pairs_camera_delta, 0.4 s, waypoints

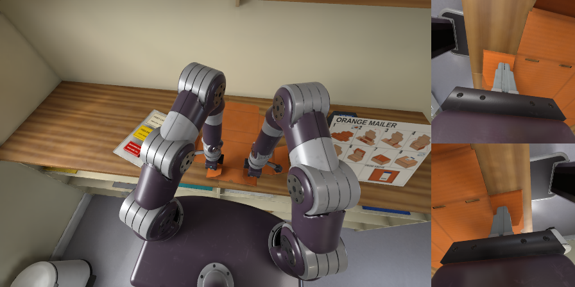R 165 141 799, 0 53 85, -19 83 -52, 0. L -11 113 817, 0 53 85, 19 -83 52, 0. Base. Head 12 58. Camera 785, 0 -53 -85

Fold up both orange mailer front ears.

R: position x=-5 y=+6 z=+11 rotation rx=+0.1 ry=-0.1 rz=+0.0 grip=+1 | L: position x=+5 y=+8 z=+10 rotation rx=+0.2 ry=+0.1 rz=+0.0 grip=+5 | base forward=+0 left=+0 turn_left=+0.0
